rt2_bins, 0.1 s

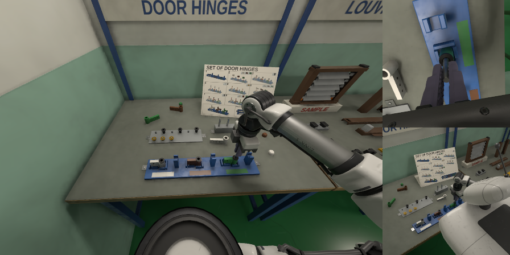R 543 -203 97, 1 -2 -100, -100 1 -1, 9. Base. Camera 252 -3 518, 72 -3 -69, -4 -100 0

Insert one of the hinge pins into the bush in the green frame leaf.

0 128 128 128 128 128 128 204 128 128 128
